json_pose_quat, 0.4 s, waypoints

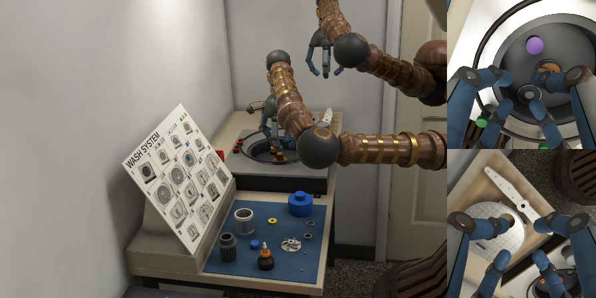R 462 -401 1108, 0 0 -100, 10 100 0, 55, tips 0 -37 179, 37 0 179, 0 38 179, -37 0 179. L 620 12 987, -1 1 -100, 96 -29 -1, 43, tips 0 31 179, 32 0 179, 0 -31 178, -31 -1 178. Camera 507 1494 1679, 19 -88 -43, -98 -17 -10
{"right": {"position": [0.462, -0.401, 1.108], "rotation": [0.001, -0.049, -0.999, 0.000], "gripper": 0.055, "thumb": [0.000, -0.037, 0.179], "index": [0.037, 0.000, 0.179], "middle": [0.000, 0.038, 0.179], "ring": [-0.037, 0.000, 0.179]}, "left": {"position": [0.620, 0.012, 0.987], "rotation": [0.006, -0.803, -0.596, 0.003], "gripper": 0.043, "thumb": [0.000, 0.031, 0.179], "index": [0.032, 0.000, 0.179], "middle": [0.000, -0.031, 0.178], "ring": [-0.031, -0.001, 0.178]}}

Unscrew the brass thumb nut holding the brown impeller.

{"right": {"position": [0.461, -0.401, 1.108]}, "left": {"position": [0.635, -0.044, 0.957], "rotation": [0.000, -0.943, -0.333, -0.001], "index": [0.032, 0.001, 0.179]}}
